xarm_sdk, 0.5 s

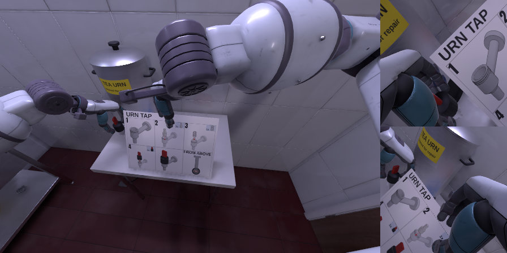R 521 30 335, 5 3 -100, 96 28 6, 36, tips 21 30 153, 33 86 154, 9 87 154. L 652 279 189, -1 0 -100, -83 55 1, 48, tips 21 -24 153, 34 -92 155, 9 -92 154. Base. Camera 200 -10 629, 67 -8 -74, -12 -99 0
right.set_servo_cartesian([520.6, 29.6, 334.8, 176.8, -0.7, 106.4])
right.set_gripper_position(259)
right.move_thumb(21.5, 29.7, 153.2)
right.move_index(33.4, 86.3, 154.4)
right.move_middle(9.3, 86.5, 154.4)
left.set_servo_cartesian([651.8, 278.9, 189.2, 179.7, 0.0, -123.6])
left.set_gripper_position(342)
left.move_thumb(21.1, -23.9, 153.0)
left.move_index(33.6, -92.1, 154.6)
left.move_middle(8.9, -92.5, 154.5)
base.move(0.0, 0.0, 0.0)

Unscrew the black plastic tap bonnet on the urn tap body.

right.set_servo_cartesian([520.8, 29.4, 334.8, 176.8, -0.7, 106.4])
right.set_gripper_position(262)
right.move_thumb(21.3, 29.4, 153.2)
right.move_index(33.2, 86.1, 154.7)
right.move_middle(9.3, 86.7, 154.5)
left.set_servo_cartesian([651.8, 278.5, 188.9, 179.7, -0.1, -123.0])
left.set_gripper_position(255)
left.move_thumb(21.2, -29.9, 153.0)
left.move_index(33.6, -84.7, 154.6)
left.move_middle(8.9, -85.1, 154.4)
base.move(0.0, 0.1, 0.0)
